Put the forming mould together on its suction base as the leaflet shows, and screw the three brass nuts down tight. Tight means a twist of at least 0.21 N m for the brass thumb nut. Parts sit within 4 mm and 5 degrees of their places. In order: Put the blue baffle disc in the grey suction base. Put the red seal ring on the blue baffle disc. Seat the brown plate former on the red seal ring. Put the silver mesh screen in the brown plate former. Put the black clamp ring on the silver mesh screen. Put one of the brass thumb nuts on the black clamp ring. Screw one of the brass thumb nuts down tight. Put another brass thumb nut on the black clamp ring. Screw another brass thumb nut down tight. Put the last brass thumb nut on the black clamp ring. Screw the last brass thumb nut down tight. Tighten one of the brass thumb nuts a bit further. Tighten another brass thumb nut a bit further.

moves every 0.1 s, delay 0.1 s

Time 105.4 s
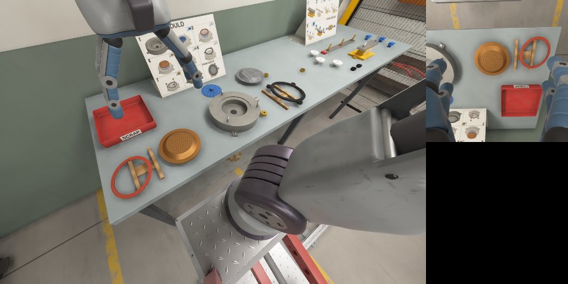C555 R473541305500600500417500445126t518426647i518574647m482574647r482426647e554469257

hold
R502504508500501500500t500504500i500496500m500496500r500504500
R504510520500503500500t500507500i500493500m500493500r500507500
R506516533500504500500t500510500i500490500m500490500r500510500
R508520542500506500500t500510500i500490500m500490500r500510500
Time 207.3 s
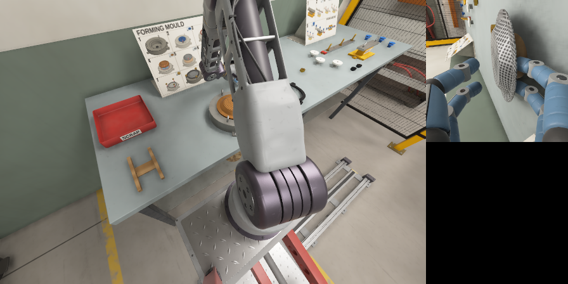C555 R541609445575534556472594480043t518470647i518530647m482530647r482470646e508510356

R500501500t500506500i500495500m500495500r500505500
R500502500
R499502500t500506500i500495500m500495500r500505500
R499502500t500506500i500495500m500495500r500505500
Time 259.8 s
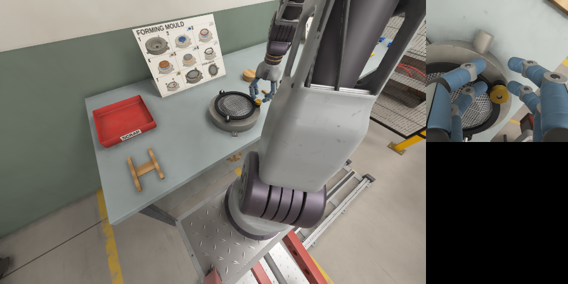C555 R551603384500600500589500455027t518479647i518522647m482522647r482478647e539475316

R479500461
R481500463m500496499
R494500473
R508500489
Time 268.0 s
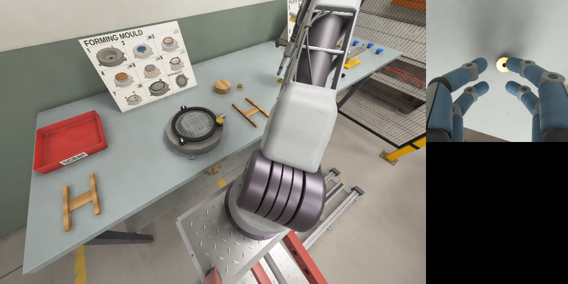C555 R596608443500600500544500590022t519481647i518519647m482520646r482480647e563519358

hold
hold
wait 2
R499500499
hold
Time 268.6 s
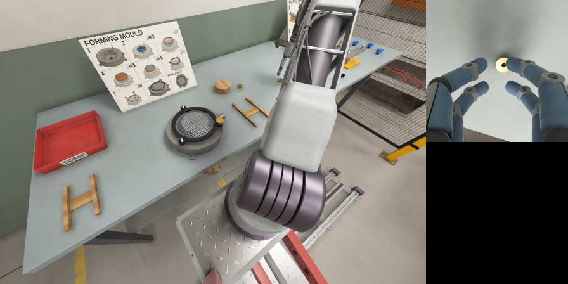C555 R596608443500600500544500590022t519481647i518519647m482520646r482480647e563519358

hold
hold
R504507505t500501500i500499500m500499500r500501500
R508515509
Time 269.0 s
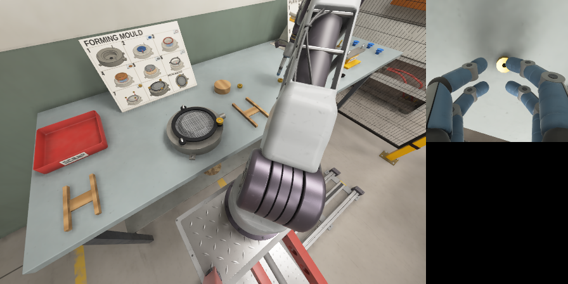C555 R596608443500600500544500590022t519481647i518519647m482520646r482480647e563518358

R507522507
R503523503r500501500
R501521502
R500515501
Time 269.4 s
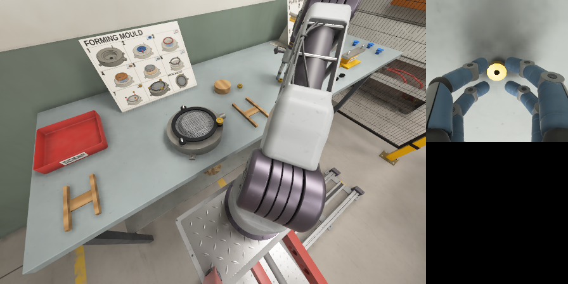C555 R598618446500600500544500590021t519482647i518519647m482519646r482481647e565526361

R500507500
hold
hold
R500500500500499500500t500502500i500498500m500499500r500502500
R500500500500498500500t500505500i500495500m500495500r500505500
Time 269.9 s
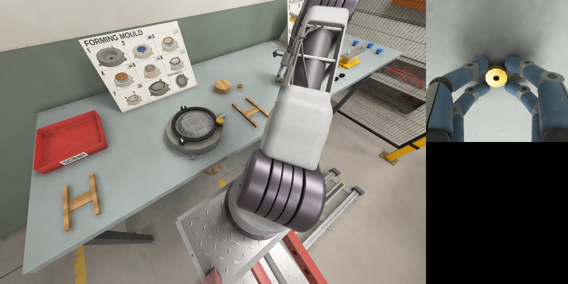C555 R598620446500600500544500590021t519482647i518519647m482519646r482481647e565528362

R500500500500498500500i500495500r500505500
R500500500500497500500t499505500i500495500m500495500r500505500
R500500500500497500500t499505500i500495500m500495500r500505500
Rt500505500i500495500m500495500r500505500
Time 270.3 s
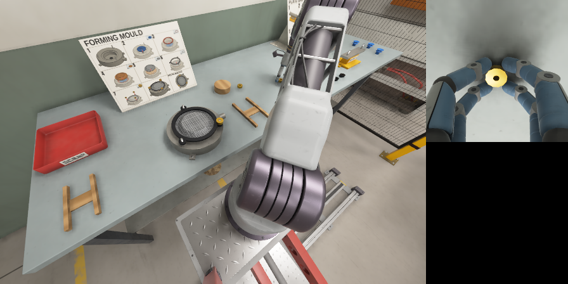C555 R598620446500600500541500591011t519487647i518514647m482514646r482486647e565528362

R500497500500502500500t500505500i500494500m500495500r500505500
R500492500500505500500t500505500i500494500m500501500r500501500
R499481499500502500500t500506499i500499499m500501499
R497471498500496500500t500504498i500494497m500492497r500508497
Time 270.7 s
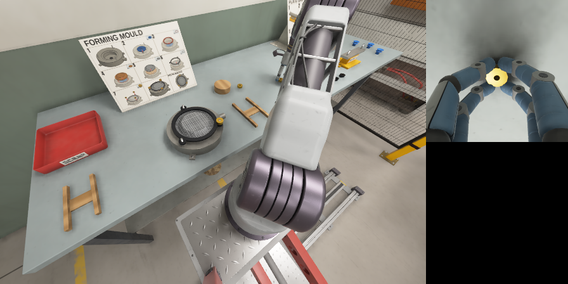C555 R598619446500600500543500590001t519491647i518509647m482512647r482489647e565527362

R491461495500489500500t500507496i500488494m500485494r500514494
R484458491500484500500t500508495i500485493m500483493r500516493
R474462485500482500500t500507497i500488495m500488496r500512495
R465472480500482500500m500490496
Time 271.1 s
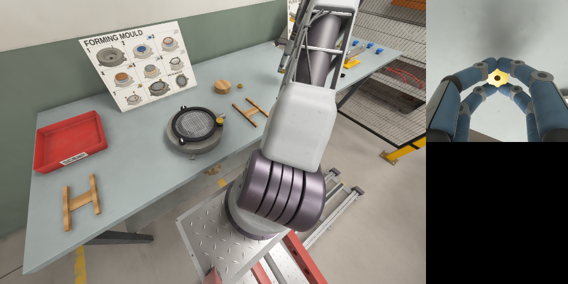C555 R594604444500600500530500596000t519495646i518506646m482507645r482493646e562517357

R459483477500482500500m500490496
R457490475499482501500t499507497i500488495m500488495r500514494
R456494475499482501500t499508496i500486493m500486493r500515492
R456495475500482500500m500485493r500516492
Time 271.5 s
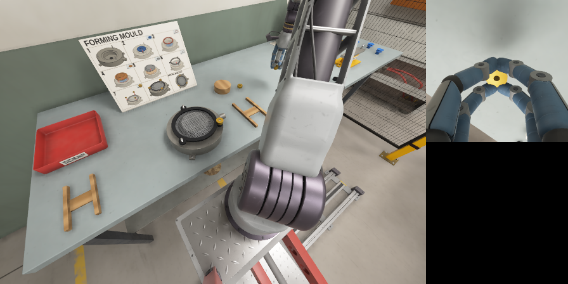C555 R578595434500600500503500600000t519496645i518505645m482507645r482493646e552500348

R456495475500482500500t499508496i500486493r500516492
R456495475499482500500
R456495475499482500500
R456495475500482500500
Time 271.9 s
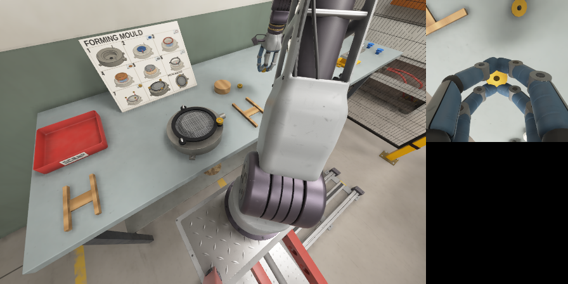C555 R558593423500600500475500597000t519496645i518504645m482506645r482494646e542489338

R456495475500482501500
R455496475499482501500
R456495475499482500500
R456495475500482500500
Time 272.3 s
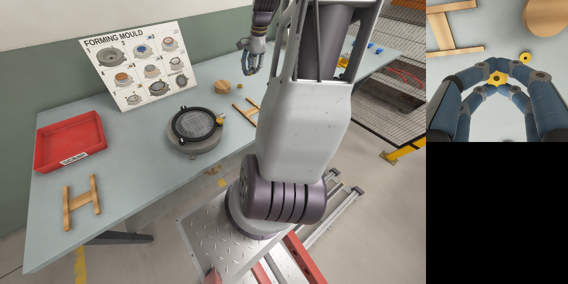C555 R539591412500600500450500586000t519496645i518504645m482506645r482494646e534481329

R456495475500482500500
R456495475499482500500
R456495475499482501500
R456496475500482501500
